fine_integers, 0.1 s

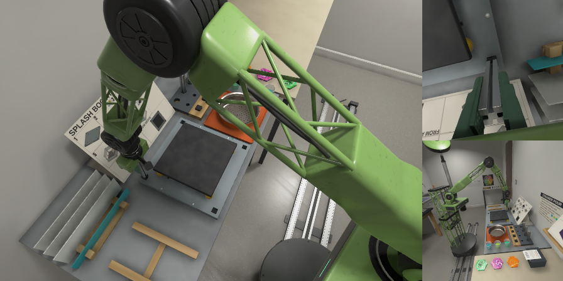R 820 271 108, 0 0 -100, -31 95 0, 19. Base. Camera 365 386 938, 36 -40 -84, -72 -69 2
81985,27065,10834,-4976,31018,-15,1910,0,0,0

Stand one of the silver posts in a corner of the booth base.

81985,27064,10034,-4974,31013,-14,0,-3,10,-1
